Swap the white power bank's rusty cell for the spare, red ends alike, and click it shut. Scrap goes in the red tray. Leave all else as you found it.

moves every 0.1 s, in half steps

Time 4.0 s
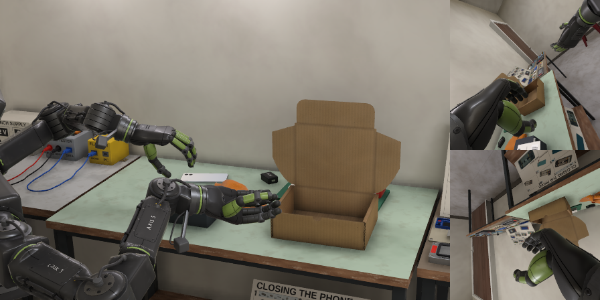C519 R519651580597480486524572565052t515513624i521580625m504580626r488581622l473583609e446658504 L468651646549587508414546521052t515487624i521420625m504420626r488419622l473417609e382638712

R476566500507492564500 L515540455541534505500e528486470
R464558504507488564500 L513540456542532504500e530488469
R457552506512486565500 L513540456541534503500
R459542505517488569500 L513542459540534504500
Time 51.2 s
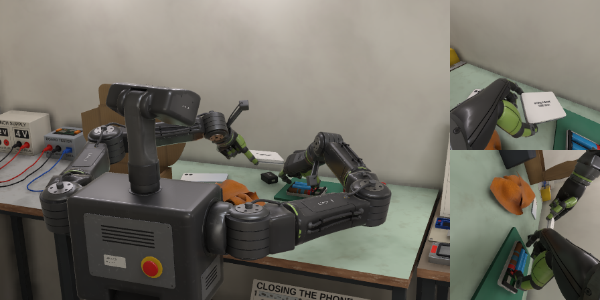C519 R549695718523582552410497544034t515513618i515581618m506543573r490540565l479539559e576663612 L513678741561577520530500405046t514495624i515412625m506455563r490457556l478458551e417649688

R496496498498500497500t501509499i501490497m500500499r500500499l500500499
R497496500499500498500t502516497i502485495m500500497r500500497l500500497
R497496500t500494498i500506499m500500501r500500501l500500501
Rl500500502
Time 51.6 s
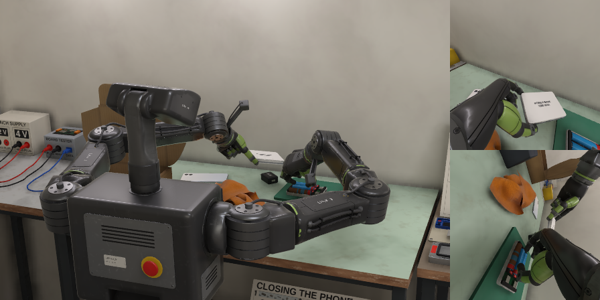C519 R549694718524582551410499544018t516524616i517570614m506543571r490540563l478539557e576662613 L513678741561577520530500405046t514495624i515412625m506455563r490457556l478458551e417649688

Rr500500502l500500502
R499498498i499505500r500500501
Rt499499500
hold
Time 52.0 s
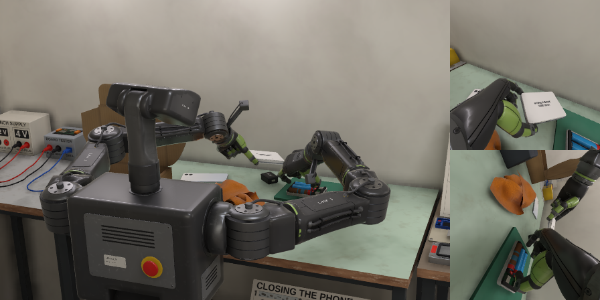C519 R549694718524582551410499544038t515510615i515584616m506543574r490540566l478539559e576662613 L513678741561577520530500405046t514495624i515412625m506455563r490457556l478458551e417649688

hold
R497500500
R496504498500498497500t501500500
R496508498500496497500
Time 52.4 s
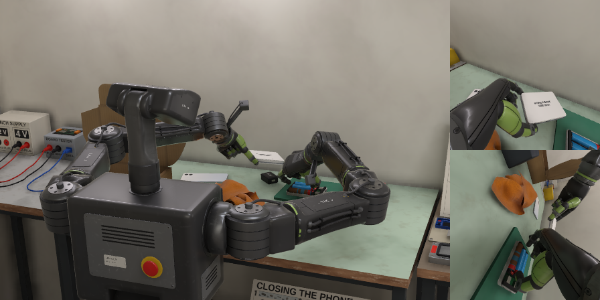C519 R549695718525582552410500543038t515510615i515584616m506543574r490540566l478539559e576662613 L513678741561577520530500405046t514495624i515412625m506455563r490457556l478458551e417649688

R496510498
R496508498500498500500
R498508497
R499508498
